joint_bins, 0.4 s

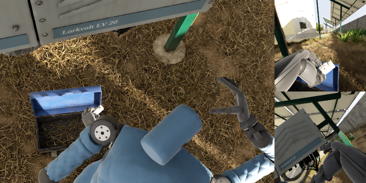R joints 104 39 -20 137 -102 56 -72, 450 -52 1074, -19 98 -11, 92 21 32, 96, tips 17 -13 122, 29 106 123, 6 107 125, -18 107 121. L joints -32 21 -11 130 -67 -58 139, 347 355 412, 60 3 -80, -28 -93 -24, 22, tips 17 -28 123, 25 -67 125, 6 -67 125, -14 -67 121. Torso joints 15. Camera -98 202 2145, 36 1 -93, 45 -88 17

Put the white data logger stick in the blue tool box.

128 128 128 128 128 128 128 255 128 128 128 128 128 128 128 128 128 128 128 128 132 131 127 121 132 131 122 19 128 128 128 128 128 128 128 128 128 128 128 128 128
